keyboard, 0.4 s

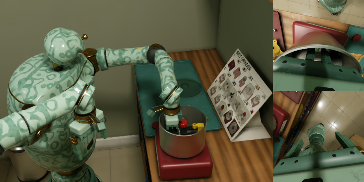R -195 763 800, 1 100 0, -60 0 -80, 110. L 89 927 1020, -1 100 0, -4 0 100, 21. Base. Camera 1091, -3 57 82, 100 6 0

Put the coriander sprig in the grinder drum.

L> d1 r69
